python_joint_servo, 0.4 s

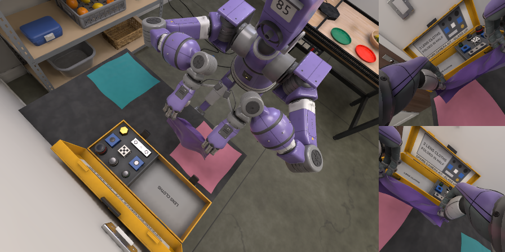R joints 113 39 -66 125 57 -102 74, 495 -85 989, 1 0 -100, 100 1 1, 0, tips 16 47 123, 20 62 125, 5 59 125, -13 56 122. L joints 112 39 -65 125 56 -103 74, 496 85 988, 1 0 -100, -100 -1 -1, 0, tips 15 -49 124, 21 -64 125, 3 -62 126, -12 -56 122. Torso joints 350. Base. Camera 828 81 1663, -44 -13 -89, -64 74 21
right.servo_j([1.978, 0.679, -1.149, 2.181, 0.988, -1.785, 1.295])
right.gripper.move(0.000)
right.move_thumb(0.016, 0.047, 0.123)
right.move_index(0.020, 0.062, 0.125)
right.move_middle(0.005, 0.059, 0.125)
right.move_ring(-0.013, 0.056, 0.122)
left.servo_j([1.963, 0.673, -1.134, 2.178, 0.980, -1.802, 1.298])
left.gripper.move(0.000)
left.move_thumb(0.015, -0.049, 0.124)
left.move_index(0.021, -0.064, 0.125)
left.move_middle(0.003, -0.062, 0.126)
left.move_ring(-0.012, -0.056, 0.122)
torso.move(0.350)
base.move(0.000, 0.000, 0.000)

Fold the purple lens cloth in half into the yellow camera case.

right.servo_j([1.978, 0.681, -1.148, 2.182, 0.989, -1.785, 1.295])
right.move_thumb(0.020, 0.075, 0.108)
right.move_index(0.020, 0.046, 0.119)
right.move_middle(0.005, 0.049, 0.122)
left.servo_j([1.963, 0.673, -1.134, 2.178, 0.979, -1.803, 1.297])
left.move_thumb(0.019, -0.079, 0.108)
left.move_index(0.020, -0.048, 0.119)
left.move_middle(0.004, -0.049, 0.121)
base.move(0.015, 0.058, 0.002)
